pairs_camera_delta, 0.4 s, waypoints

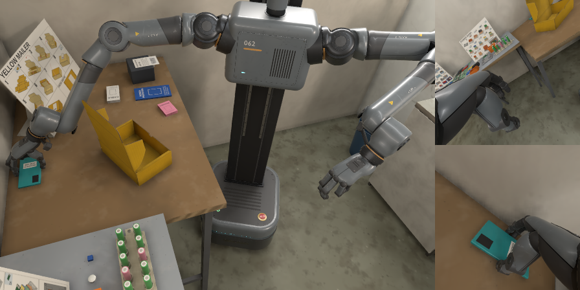R -665 81 1161, -5 69 72, -95 20 -26, 68, tips 17 13 124, 28 97 125, 6 98 124, -13 40 64. L 347 128 963, -5 69 73, 89 -30 34, 60, tips 17 -9 123, 27 -84 124, 6 -85 124, -13 -41 67. Base. Camera 1743, 5 -69 -72

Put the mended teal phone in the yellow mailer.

R: position x=+2 y=-16 z=-15 rotation rx=+0.0 ry=+0.0 rz=+0.0 grip=-16 thumb thumb_x=+1 thumb_y=+12 thumb_z=-1 index index_x=+0 index_y=-6 index_z=+1 middle middle_x=+0 middle_y=-9 middle_z=+0 ring ring_x=+0 ring_y=+0 ring_z=-5 | L: position x=-1 y=+0 z=+0 grip=-1 thumb thumb_x=+0 thumb_y=+0 thumb_z=+0 index index_x=+0 index_y=+1 index_z=+0 middle middle_x=+0 middle_y=+0 middle_z=+0 ring ring_x=+0 ring_y=+0 ring_z=+0 | base forward=+0 left=+0 turn_left=+0.0
